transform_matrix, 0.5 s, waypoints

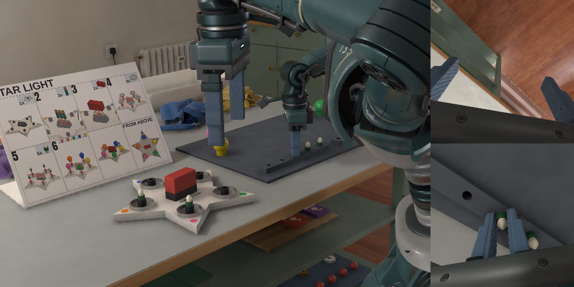R 275 -401 34, 0 0 -100, 25 -97 0, 15. L 268 318 329, 0 0 -100, 0 100 0, 110. Base. Camera 71 1070 562, 26 -91 -32, -96 -26 -5
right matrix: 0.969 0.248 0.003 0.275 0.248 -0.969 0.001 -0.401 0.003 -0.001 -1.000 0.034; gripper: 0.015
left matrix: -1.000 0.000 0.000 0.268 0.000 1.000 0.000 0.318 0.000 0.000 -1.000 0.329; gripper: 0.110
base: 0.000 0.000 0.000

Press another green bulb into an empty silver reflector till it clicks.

right matrix: 0.969 0.248 0.003 0.278 0.248 -0.969 0.002 -0.399 0.003 -0.001 -1.000 0.068; gripper: 0.000
